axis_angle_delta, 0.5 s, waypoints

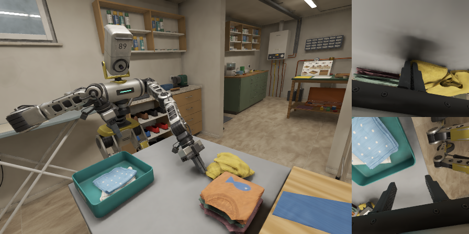R 345 -199 173, 4 25 -97, -98 17 0, 62. L 691 -6 17, 60 3 -80, 1 100 5, 3. Base. Camera 1044 -481 460, -69 66 -31, 71 70 -7

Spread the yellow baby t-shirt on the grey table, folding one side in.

right position: 0.0 0.0 0.0
left position: -2.0 0.9 4.8; rotation: 0.01 0.30 -0.96 3.2; gripper: 0.0
base: 0.0 0.0 0.0
